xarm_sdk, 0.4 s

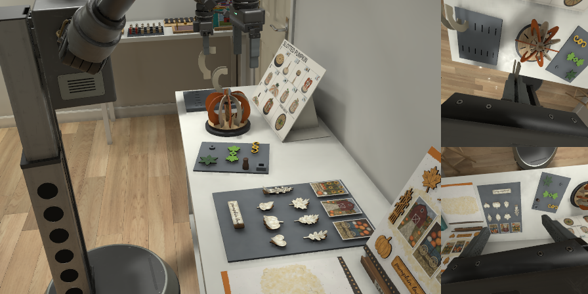R 453 -357 443, 0 0 -100, 0 100 0, 110. L 504 220 289, 0 1 -100, -16 -99 -1, 3. Base. Camera 80 -1386 783, 25 84 -48, 96 -29 -2
right.set_servo_cartesian([453.0, -357.5, 442.7, -180.0, 0.0, 180.0])
right.set_gripper_position(850)
left.set_servo_cartesian([504.1, 220.1, 288.6, -179.5, 0.0, -9.0])
left.set_gripper_position(27)
base.move(0.0, 0.0, 0.0)

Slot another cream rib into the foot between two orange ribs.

right.set_servo_cartesian([453.3, -357.9, 442.3, -180.0, 0.0, 180.0])
left.set_servo_cartesian([504.6, 142.5, 229.7, -179.9, 0.2, -9.5])
left.set_gripper_position(0)
